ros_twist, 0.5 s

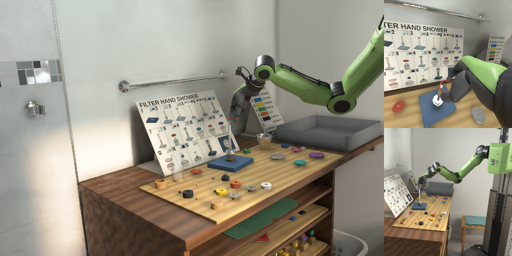R 550 -426 196, 37 6 -93, 17 -99 0, 24, tips 14 18 124, 15 71 125, 7 44 67, -10 42 60. Base. Camera 646 826 427, 5 -98 -21, -100 -4 -6

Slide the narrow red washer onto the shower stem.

twist: {linear: {x: 0.025, y: 0.004, z: -0.021}, angular: {x: 0.00, y: 0.00, z: 0.09}}
gripper: {position: 0.009}
thumb: {thumb_x: 0.000, thumb_y: 0.000, thumb_z: 0.000}
index: {index_x: 0.000, index_y: 0.000, index_z: 0.000}
middle: {middle_x: 0.000, middle_y: 0.000, middle_z: 0.000}
ring: {ring_x: 0.000, ring_y: 0.000, ring_z: 0.000}
cmd_vel: {linear: {x: 0.000, y: 0.000}, angular: {z: 0.000}}
